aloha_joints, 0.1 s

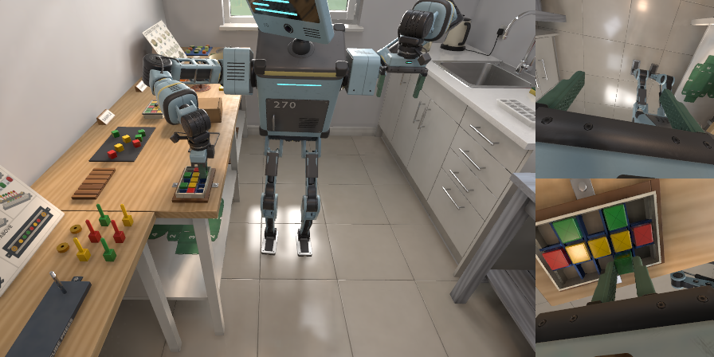R joints -41 125 59 104 -76 82 -50, 473 -328 46, -15 -3 -99, -99 -5 15, 24. L joints 30 129 26 122 -43 90 -140, 332 320 299, 0 0 -100, 0 -100 0, 110. Torso joints 394. Base. Camera 1331 -51 675, -80 -5 -60, -6 100 1
[0.525, 2.249, 0.462, 2.121, -0.746, 1.569, -2.439, 1.00, -0.716, 2.187, 1.036, 1.812, -1.335, 1.432, -0.864, 0.22, 0.394, 0.000, 0.000, 0.000]

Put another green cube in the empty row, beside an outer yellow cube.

[0.523, 2.248, 0.461, 2.122, -0.747, 1.568, -2.440, 1.00, -0.726, 2.120, 1.051, 1.907, -1.440, 1.370, -0.808, 0.20, 0.395, 0.000, 0.000, 0.000]
